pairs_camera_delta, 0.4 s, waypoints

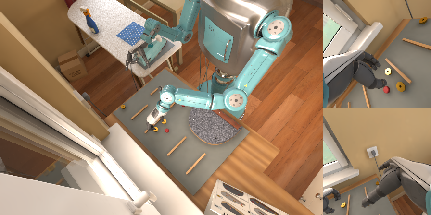R -125 -210 1042, 12 99 12, -99 11 8, 72, tips 15 -12 123, 15 105 124, 6 44 75. L -23 86 1050, 19 47 86, 79 -59 15, 42, tips 15 -18 124, 24 -75 125, 6 -75 125. Base. Camera 1043, -12 -46 -88

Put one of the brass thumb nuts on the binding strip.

R: position x=+0 y=+0 z=+0 rotation rx=-0.1 ry=+0.0 rz=+0.0 grip=-1 thumb thumb_x=+0 thumb_y=+0 thumb_z=+0 index index_x=+0 index_y=+0 index_z=+0 middle middle_x=+0 middle_y=+0 middle_z=+1 | L: position x=-13 y=+20 z=+31 rotation rx=-0.5 ry=-6.7 rz=-4.4 grip=-1 thumb thumb_x=+0 thumb_y=+0 thumb_z=+0 index index_x=+0 index_y=+0 index_z=+0 middle middle_x=+1 middle_y=+0 middle_z=+0
